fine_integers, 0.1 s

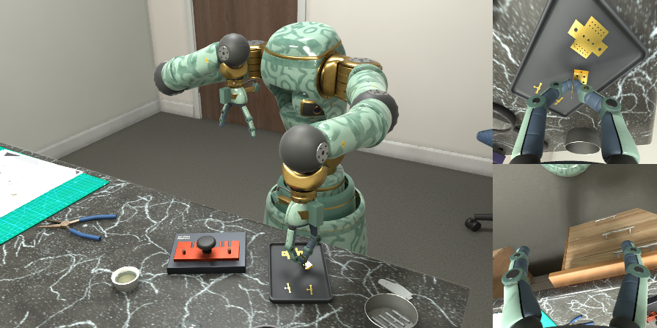R 356 37 79, 0 0 -100, 0 100 0, 83, tips 0 -50 96, 0 49 97. L 559 384 24, 8 9 -99, -97 23 -6, 0, tips 0 1 96, 0 -5 96. Camera 999 718 457, -63 -64 -45, -70 71 -3
35572,3747,7923,-9,-31401,35,8320,0,-4951,9645,0,4899,9687,55877,38365,2368,-18801,23715,301,0,0,123,9571,0,-473,9644

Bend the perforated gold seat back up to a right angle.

35578,3755,7890,-7,-31410,21,8320,0,-4950,9645,0,4898,9687,55873,38363,2186,-19299,23241,289,0,0,-1161,8732,0,1433,8454
